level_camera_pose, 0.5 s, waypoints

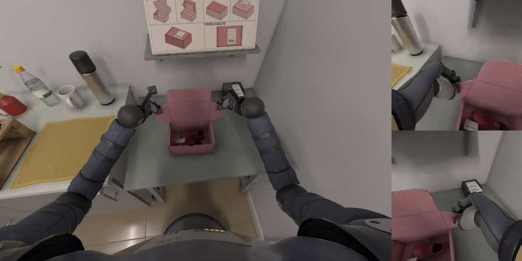R 105 486 488, -56 79 25, 40 -1 92, 0, tips 13 41 123, 25 50 125, 7 55 125, -10 43 56, -22 42 51. L -162 485 463, 48 79 37, 62 0 -79, 0, tips 13 -41 123, 23 -52 125, 5 -55 126, -10 -43 56, -22 -42 51. Base. Head -3 54. Camera 671, 0 81 59, 100 0 0
R526621372444579525540499592000t500500500i500500500m500500500r500500500l500500500 L460621366548579537562500421000t500500500i500500500m500500500r500500500l500500500 B500500500 E500500

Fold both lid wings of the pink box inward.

R522622368446581524536496593001t501497501i500501500m499501500 L466621361548580537560501420000t502498499i500499500m500503498r500501500l501500500 E499500
